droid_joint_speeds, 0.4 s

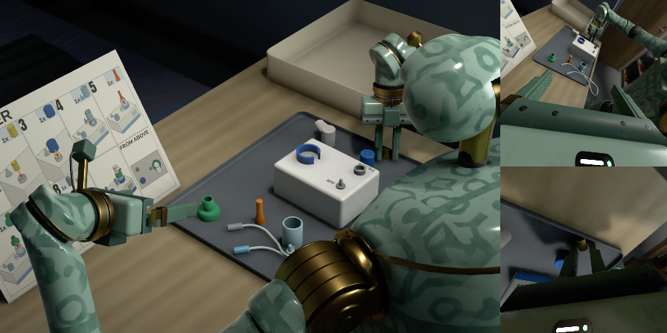R joints 89 35 -73 72 -135 121 25, 591 -238 20, -19 11 -97, -51 -86 0, 22. L joints 24 56 44 119 -99 123 -56, 391 348 283, 35 -82 -46, -85 -48 21, 110. Torso joints 193. Base. Camera -493 667 1053, 70 -38 -61, -49 -87 -2

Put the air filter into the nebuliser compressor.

[0.00, 0.01, 0.00, 0.00, 0.00, 0.00, 0.00, 1.00, 0.00, 0.00, 0.00, 0.00, 0.00, 0.00, 0.00, 0.00, 0.000, 0.000, 0.000, 0.000]
